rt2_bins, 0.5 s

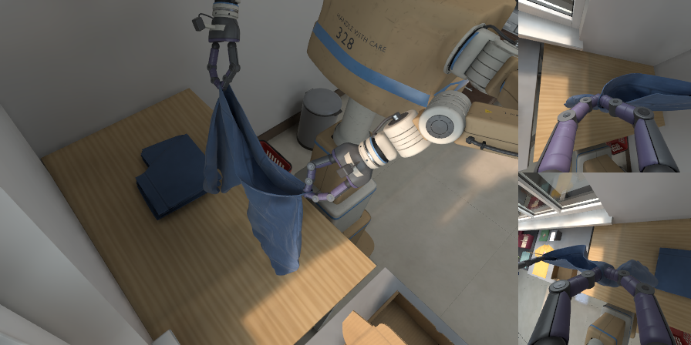R 455 -128 584, 44 47 -77, 16 -88 -45, 0, tips 0 -9 143, 0 6 142. L 451 185 507, 55 -39 -74, -1 -89 46, 0, tips 0 1 141, 0 -9 148. Base. Camera 833 445 1157, -40 -44 -80, -78 63 4

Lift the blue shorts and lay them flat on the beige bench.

0 125 136 152 132 134 131 255 128 128 128 128 128 128 126 117 97 92 138 138 255 128 128 128 128 128 128 128 128 128
